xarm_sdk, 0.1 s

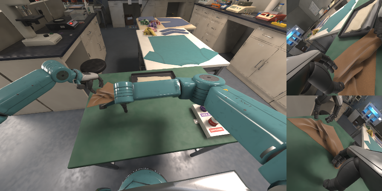R 492 45 819, -8 1 -100, 100 5 -8, 50, tips 15 14 124, 21 79 125, 4 79 126. L 618 204 851, 2 -1 -100, -86 51 -3, 40, tips 15 -20 124, 21 -74 125, 4 -74 125. Base. Head -8 50. Camera 184 -11 1263, 64 -9 -77, -14 -99 0
right.set_servo_cartesian([492.4, 44.8, 818.7, -175.5, -0.6, 92.6])
right.set_gripper_position(440)
right.move_thumb(15.0, 14.3, 124.3)
right.move_index(21.2, 79.3, 124.8)
right.move_middle(4.4, 78.9, 125.7)
left.set_servo_cartesian([618.3, 203.8, 851.0, -178.5, 0.0, -120.4])
left.set_gripper_position(351)
left.move_thumb(15.2, -19.6, 124.2)
left.move_index(21.2, -74.5, 125.4)
left.move_middle(4.5, -74.1, 125.3)
base.move(0.0, 0.0, 0.0)
head.move(-8.0, 50.0)

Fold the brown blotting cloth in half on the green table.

right.set_servo_cartesian([492.3, 44.8, 817.9, -175.4, -0.6, 92.6])
right.set_gripper_position(438)
right.move_thumb(15.0, 14.5, 124.3)
right.move_index(21.2, 79.2, 125.6)
right.move_middle(3.4, 79.9, 125.7)
left.set_servo_cartesian([626.1, 201.7, 834.0, -178.4, 0.1, -120.8])
left.set_gripper_position(355)
left.move_thumb(15.4, -19.8, 124.3)
left.move_index(21.1, -75.0, 125.6)
left.move_middle(4.5, -74.3, 125.4)
base.move(-0.1, -0.2, 0.0)
head.move(-8.1, 50.0)
